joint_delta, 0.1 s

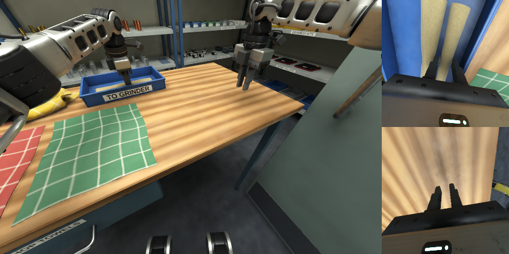R joints 113 28 -109 61 -69 94 -83, 558 -216 916, 0 0 -100, -91 -41 0, 21. L joints 98 13 -84 27 81 -95 -49, 646 232 885, 12 7 -99, -88 -46 -14, 32. Torso joints 242. Base. Head -3 43. Camera 123 -4 1121, 73 -4 -68, -5 -100 0

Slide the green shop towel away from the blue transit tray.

L514520504546494493524500 B500500500 E501500
